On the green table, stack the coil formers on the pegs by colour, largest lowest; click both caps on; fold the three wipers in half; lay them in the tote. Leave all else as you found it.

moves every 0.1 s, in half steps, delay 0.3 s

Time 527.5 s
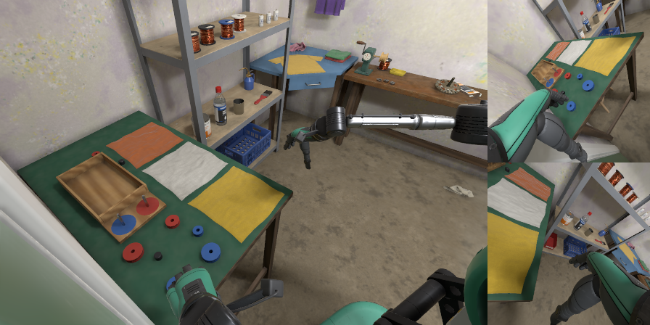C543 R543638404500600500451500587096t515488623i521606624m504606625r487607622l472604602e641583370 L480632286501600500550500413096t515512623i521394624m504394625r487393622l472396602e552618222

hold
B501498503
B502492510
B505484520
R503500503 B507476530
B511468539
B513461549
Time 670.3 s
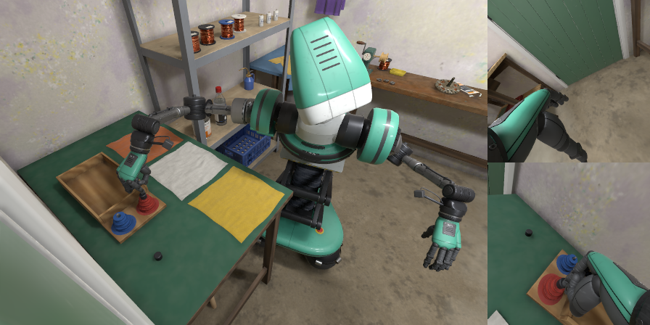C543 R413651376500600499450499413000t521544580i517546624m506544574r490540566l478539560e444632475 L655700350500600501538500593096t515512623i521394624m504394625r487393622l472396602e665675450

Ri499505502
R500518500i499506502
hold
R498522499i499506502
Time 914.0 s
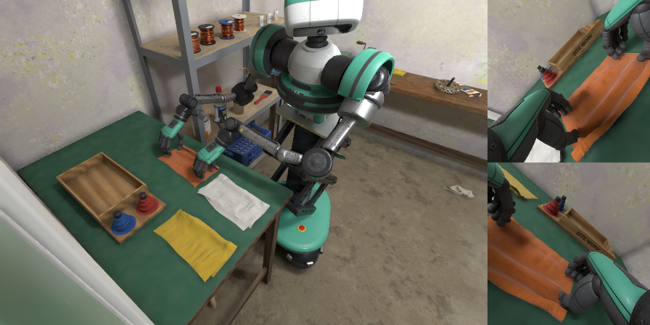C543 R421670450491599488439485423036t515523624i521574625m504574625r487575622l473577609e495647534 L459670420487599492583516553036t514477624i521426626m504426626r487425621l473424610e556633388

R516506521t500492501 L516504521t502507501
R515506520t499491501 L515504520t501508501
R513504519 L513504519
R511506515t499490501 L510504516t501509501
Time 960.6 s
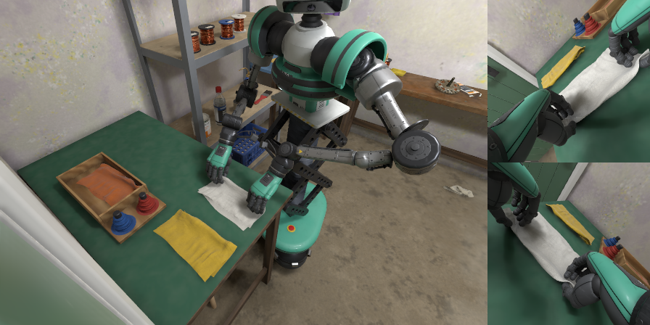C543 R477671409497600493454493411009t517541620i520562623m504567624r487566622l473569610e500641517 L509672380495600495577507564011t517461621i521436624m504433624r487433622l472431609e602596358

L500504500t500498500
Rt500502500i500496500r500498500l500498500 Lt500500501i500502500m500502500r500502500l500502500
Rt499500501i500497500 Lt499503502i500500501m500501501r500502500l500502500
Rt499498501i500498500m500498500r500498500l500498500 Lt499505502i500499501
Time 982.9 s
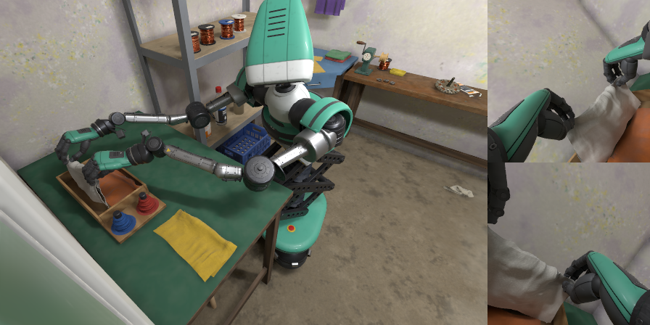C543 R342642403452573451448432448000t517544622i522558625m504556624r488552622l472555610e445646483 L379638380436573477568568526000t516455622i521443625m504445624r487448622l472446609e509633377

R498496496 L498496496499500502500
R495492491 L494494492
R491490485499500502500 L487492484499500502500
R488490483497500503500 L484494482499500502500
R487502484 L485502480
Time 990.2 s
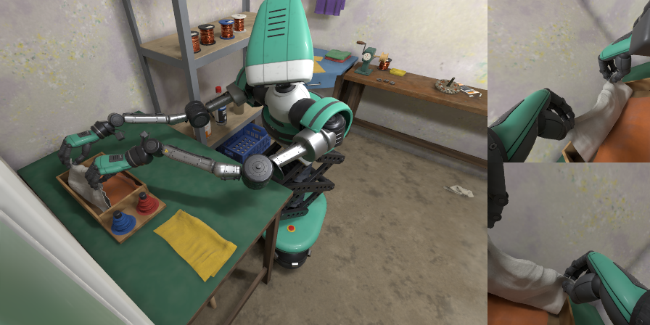C543 R343648404457579457444439444000t516543622i522558625m504556624r488552622l472555610e445645482 L380644381444580479575559528000t516455622i521443625m504445624r487448622l472446609e508633379

R511516512509498492500 L510516516503500490500
R508510509506498492500 L508510512504500493500
R503504505 L505506507
hold
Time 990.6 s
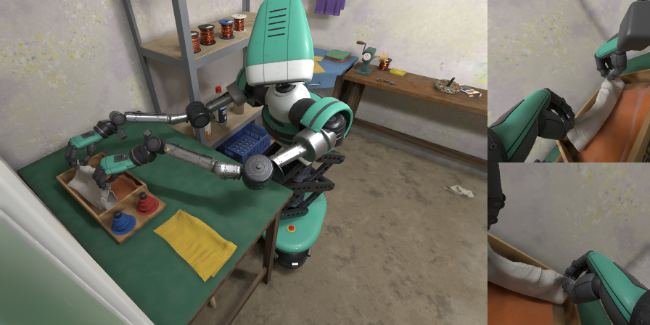C543 R346652408463585463440448440000t516543622i522558625m504556624r488552622l472555610e445647485 L383649386451585482580552530000t516455622i521443625m504445624r487448622l472446609e508633379

hold
hold
R503502503503500500500 L503502503500500497500
R505504507504500498500 L505506507501500496500
R507508511507502495500 L508510512502500494500
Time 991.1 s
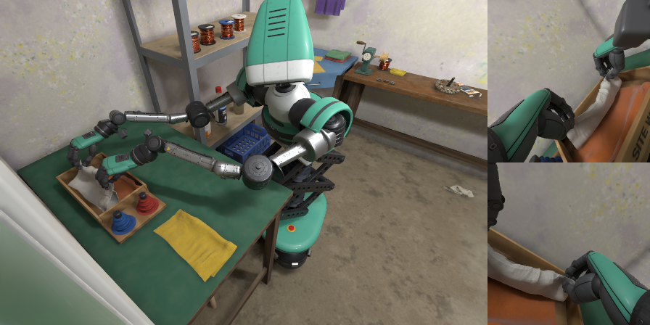C543 R346653409466587464439450438000t516543622i522558625m504556624r488552622l472555610e445647485 L383650387453587483581550530000t516455622i521443625m504445624r487448622l472446609e508633379

R510510513508502494500 L512514517503500490500
R513514513509500492500 L513516519505500488500
R511514515509500492500 L513516519505500488500
R510514513508500491500 L513518516503500490500
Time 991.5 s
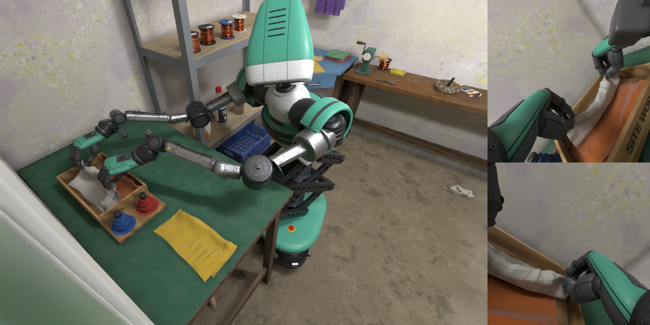C543 R347654410467589467438454437000t516543622i522558625m504556624r488552622l472555610e445647486 L385652388456588484583547531000t516455622i521443625m504445624r487448622l472446609e508633379

R510514513508500491500 L513518516503500490500
R510514513509500492500 L511518515505500488500
R510512513508500494500 L510518516505500488500
R510512510505500494500 L508514512502500491500
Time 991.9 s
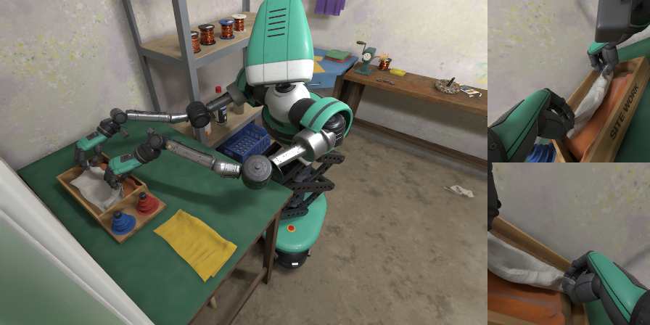C543 R350658413473592473435461435000t516543622i522558625m504556624r488552622l472555610e445648487 L388656392463592486586539532000t516455622i521443625m504445624r487448622l472446609e508634380

R506510508505500494500 L506510508502500494500
L503504505
L502502501
hold
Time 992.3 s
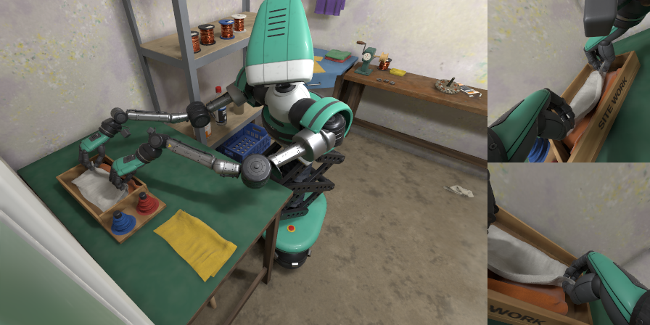C543 R351661416477595477433468433000t516543622i522558625m504556624r488552622l472555610e444649488 L390659395470595488589532533000t516455622i521443625m504445624r487448622l472446609e507635381

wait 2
Rt500508497i499492497m500498499r500501500l500501500 Lt501493497i500507497r500499500l500499500
R503496500t499501500i499496499m500501500r500504500l500504500 L500496500t500501500i500503499m500499500r500496500l500496500
Rt499488502i499506500m500508501r500508500l500508500 L502494501t500514502i500494500m500491501r500492499l500491500
R500496500t499490502i500503500m500504501r500508500l500506500 L502494501t499512503i500497501m500495502r500493500l500494500
R500496500t499485502i500509500m500508501r500509500l500509500 L500494500t500515502i500491501m500492501r500491500l500493500
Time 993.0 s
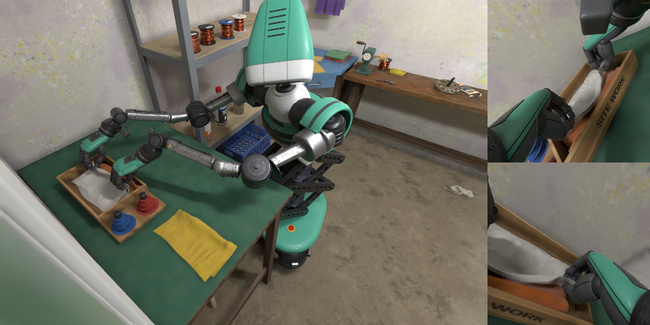C543 R352661416478595478433469433000t516543622i521558625m504556624r488553621l472555610e444648488 L390660395471595489589531533000t516455622i521443625m504445624r487447622l472445609e507635382

R500494500t500489501i500509500m500508500r500510500l500510500 Lt500511501i500491500m500492500r500490500l500491500
Ri500507500l501508500 Lt500508500i500493500r500492500l500491500
R502496501 L502498501l501494500
R505496507 L503494505
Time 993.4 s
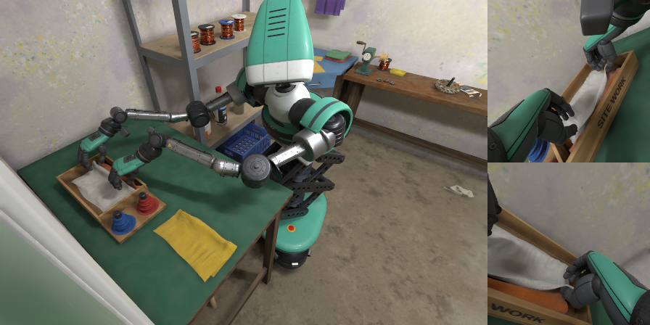C543 R352660416478595478433469433019t515530624i521564625m504564626r488564621l472566610e444648488 L390659395471595489589531533019t515470624i521436625m504436625r487437622l472436609e507634382

R508494512 L505488507
R513490519500498500500 L506480508
R518484522 L506476508501500498500
R516478521 L506472508e498482496
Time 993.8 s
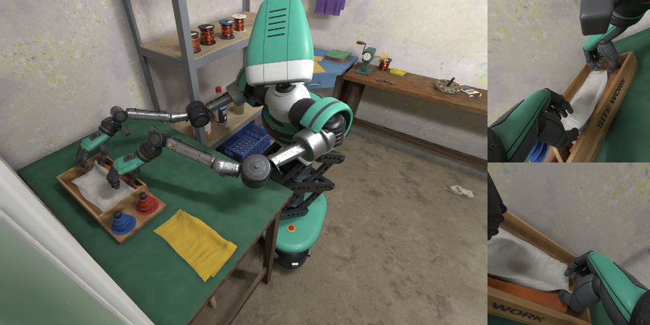C543 R352660416478595478433469432030t515525624i521569625m504570625r488569621l473571610e444648488 L390659396471595489589531533030t515475624i521431625m504431625r487431622l473429609e507634382

R511470515 L503470505
R507466511 L503470500
R506466508 L501470498
R505464504 L500470500
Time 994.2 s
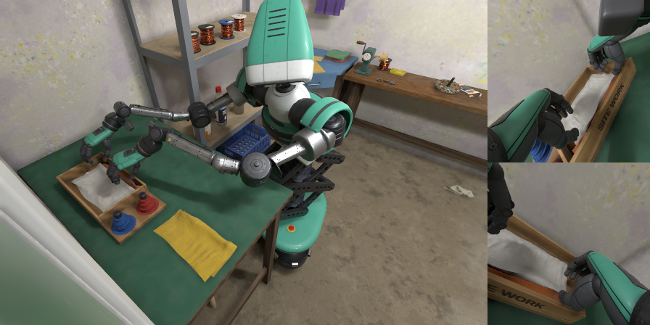C543 R355656420478595478434469432030t515525624i521569625m504570625r488569621l473571610e445651492 L391654397471595489589531533030t515476624i521431625m504431625r487431622l473428609e507632381

R500464500 L500470500
R497462497 L498470499
R498466496 L498470499
R500464497 L498470499
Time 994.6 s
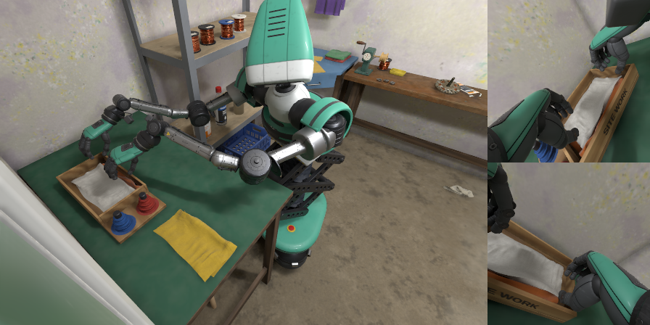C543 R356649422478595478434469432030t515525624i521569625m504570625r488569621l473571610e444650492 L391648397471595489589531533030t515476624i521431625m504431625r487431622l473428609e506629381

R500464497 L500470497
R498470499 L500474497
R498478499 L500482497
R500490500 L500490500
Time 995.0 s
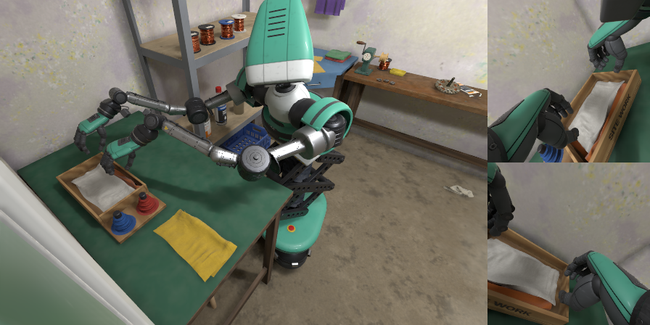C543 R356642421478595478434469432030t515525624i521569625m504570625r488569621l473571610e442645491 L391642397471595489589531533030t515476624i521431625m504431625r487431622l473428609e505626382

L500496500
hold
hold
R511492493499500502500t500497500i500503500m500502500r500503500l500503500 L510492490t500503500i500497500m500497500r500497500l500497500
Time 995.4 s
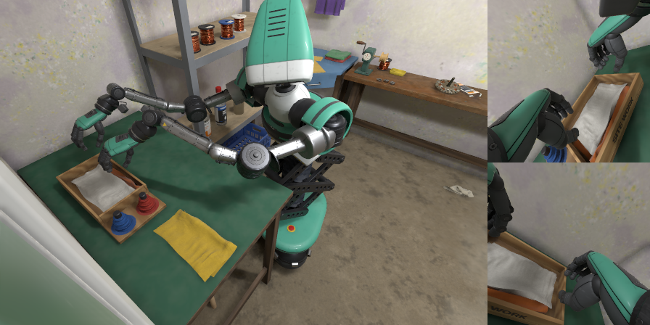C543 R356639421478595478434469432030t515525624i521569625m504570625r488569621l473571610e441642490 L391639396471595489589531533030t515476624i521431625m504431625r487431622l473428609e505624382

R522484482 L521486481
R538476469499500502500i500502500 L535478467500498503500
R547470461497500500500 L543472458e534500450
R552468460 L547468453499500502500
R553470461 L548468454499500502500
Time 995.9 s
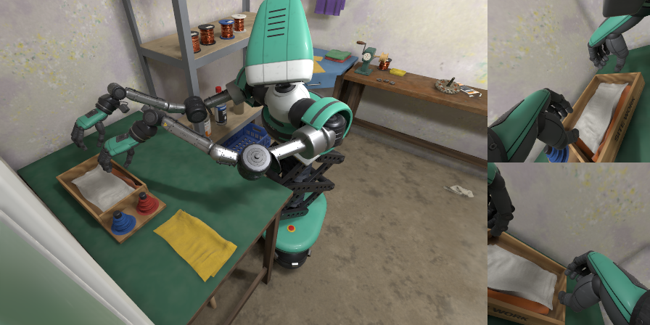C543 R357638419478595478434468432034t515523624i521571625m504571625r487572621l473574610e442643489 L392638394471595489589531533034t515477624i521429625m504429625r487428622l473426609e506624380

R558480465 L555480462
R564490467 L562490469
R565494471 L567496472
R567494470 L567494472501500498500
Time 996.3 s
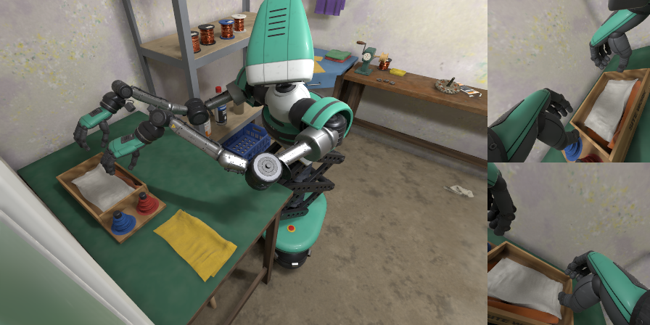C543 R367631411477594477434467433035t515522624i521572625m504572625r487572621l473574610e443644486 L401632385470595488588533534035t515478624i521428625m504428625r487428622l473426609e513625370

R565494471501500498500 L567496472e550506458
R564496473e504508495 L564496473501500496500
R553496476e496500507 L555498478
R538496485e496496507 L538498485
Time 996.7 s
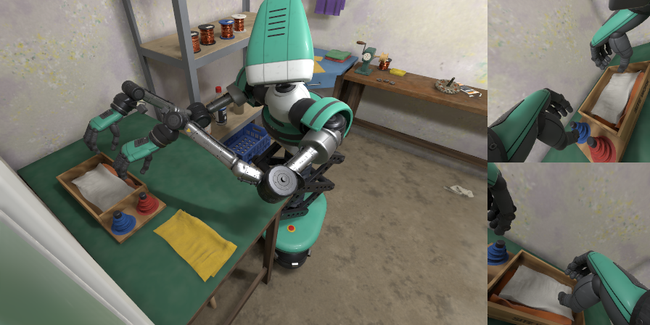C543 R380630405477594476434467433035t515522624i521572625m504572625r487572621l473574610e446648484 L414630379469594488588533534035t515478624i521428625m504428625r487428622l473426609e522628361

R521498494 L521498494
R507500498 L507498498
hold
R500498500
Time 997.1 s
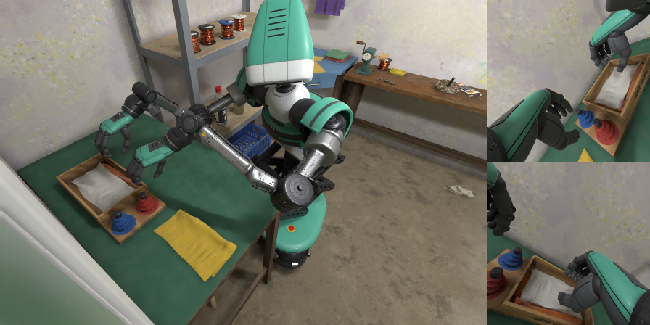C543 R391629400477595477433468433035t515522624i521572625m504572625r487572621l473574610e446649484 L425630374471595489589531534035t515478624i521428625m504428625r487428622l473426609e531629354

hold
hold
hold
R502498501
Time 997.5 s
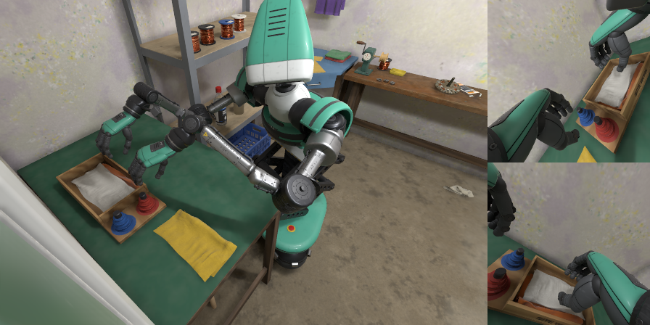C543 R392629400478595477433468433035t515522624i521572625m504572625r487572621l473574610e446649484 L426630374471595489589531534035t515478624i521428625m504428625r487428622l473426609e532629354

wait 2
R500498500
hold
R500502500 L500502500
Re503496503 Le504498501
R500502500e509488508 L501502498e510490503
R500500500e515480510 L501500498e515480507
Re520476514 Le518476507
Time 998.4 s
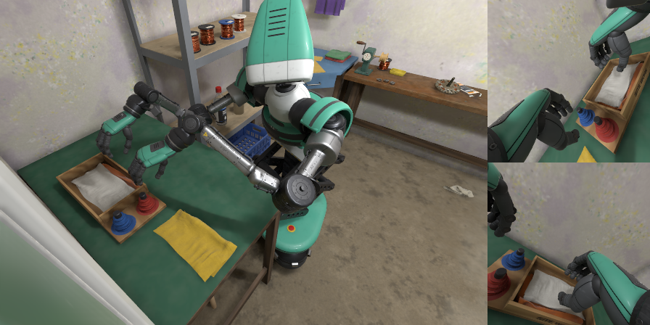C543 R392630400478595477433468432035t515522624i521572625m504572625r487572621l473574610e446649484 L426630374471595489589531534035t515478624i521428625m504428625r487428622l473426609e532629354

R502504501501500498500e521474515 Le518474510
Re522470518 Le520470511
Re523468516 Le520468511
R502500501e523468516 Le518466512
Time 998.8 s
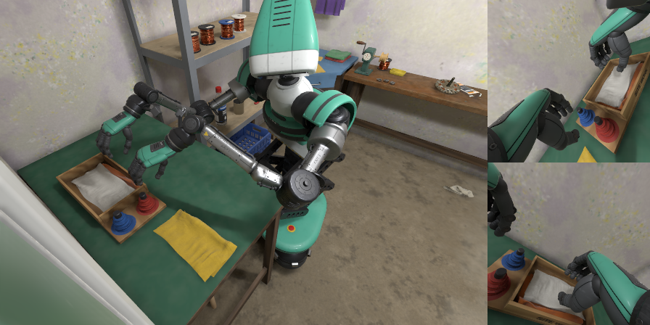C543 R392629400478595477433468432035t515522624i521572625m504572625r487572621l473574610e449646485 L426630374471595489589531534035t515478624i521428625m504428625r487428622l473426609e534626355

Re521468515 L502500501e517470511
Re520472514 Le514472511
R500500500e515476510 L500500500e511476509
R500498500e512482507 L500498500e508482506
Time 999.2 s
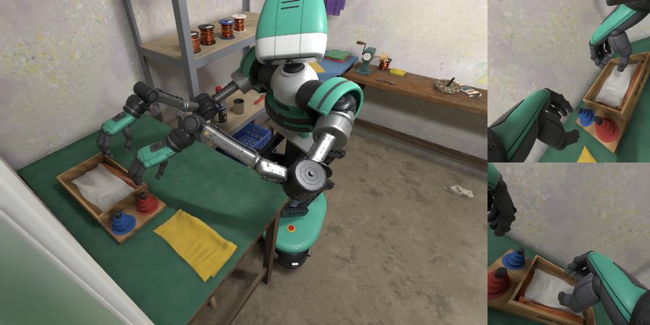C543 R392629400479595477433469432035t515522624i521572625m504572625r487572621l473574610e453639489 L426630374471595489589531534035t515478624i521428625m504428625r487428622l473426609e538619357

R500496500499500502500e507488504 Le505490504
hold
hold
R500498500
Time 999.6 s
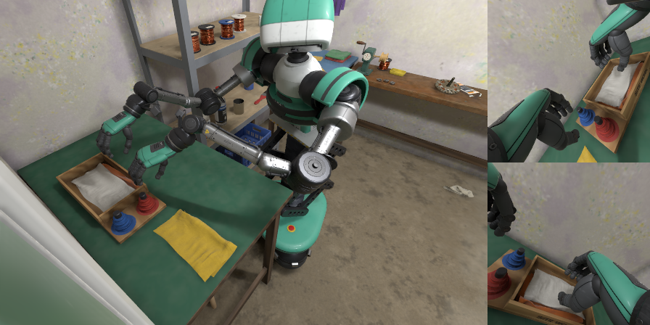C543 R392629400478595478433469432035t515522624i521572625m504572625r487572621l473574610e456634491 L426630374471595489589531534035t515478624i521428625m504428625r487428622l473426609e540614359

hold
hold
R515498497501498498500t500497500i500502500m500503500r500502500l500503500 L515498497t500502500i500498500m500498500r500497500l500497500
R530500491501496498500 L530500491501496498500
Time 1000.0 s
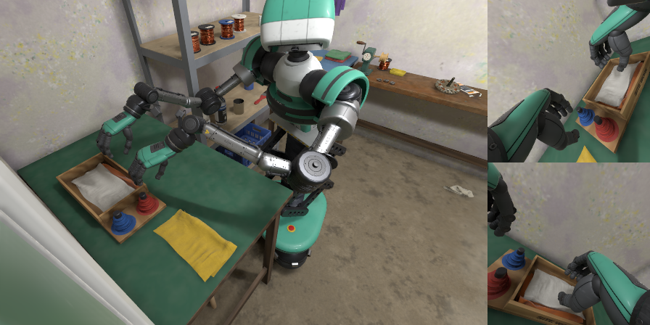C543 R392630400478595477433468432035t515522624i521572625m504572625r487572621l473574610e457633491 L426630374471595489589531534035t515478624i521428625m504428625r487428622l473426609e541614360

R548504485504494498500t500498500i500502500r500502500 L550504484503494497500t500502500r500498500l500498500
R559506482504492498500 L561504480501492496500
R568508478505492497500 L566506480501492496500
R568506478504492495500e503506500 L568506481502490494500
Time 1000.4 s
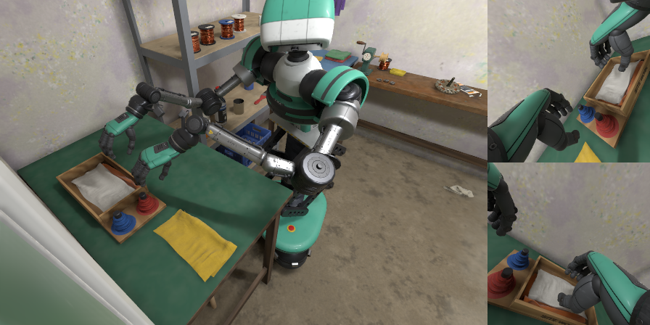C543 R396630399479595477434469431039t515520624i521574625m504574625r487574622l473577610e457634491 L430630373472595489588530536039t515480624i521426625m504426625r487425622l473423609e543614358

R566506480504492495500e495498506 L569506479502490494500
R563508480504490495500e499500502 L568506478502492494500
R564510475505490497500e508504491 L566508477504492495500
R563512471505490497500e505498491 L564512475504490495500
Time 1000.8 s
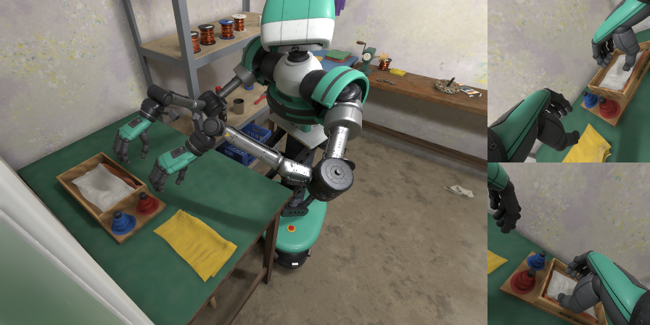C543 R410631394482596479438473427040t515519624i521574625m504574625r487575622l473577610e459636490 L444632368475596488587527541040t515480624i521426625m504426625r487425622l473423609e553615354

R559518466505492497500e498490493 L561518470502490494500
R555520465504492495500e492484494 L556522466502490494500
R553526464505490494500e493484489 L555526465504490493500
R552524462507490495500e493480486 L555524465505490494500
